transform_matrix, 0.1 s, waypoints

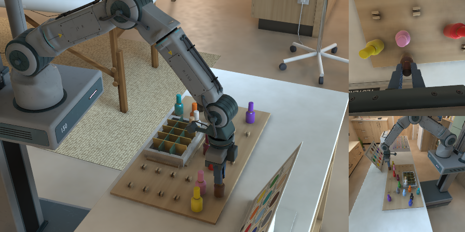R 651 -68 84, 0 0 -100, 10 100 0, 17. Base. Camera 897 -1148 1043, -27 78 -56, 95 31 -3
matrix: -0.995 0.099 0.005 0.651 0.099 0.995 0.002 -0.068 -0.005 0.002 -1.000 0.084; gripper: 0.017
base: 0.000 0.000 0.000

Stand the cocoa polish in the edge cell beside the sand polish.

matrix: -0.996 0.089 -0.006 0.634 0.089 0.996 -0.001 -0.047 0.006 -0.002 -1.000 0.132; gripper: 0.000
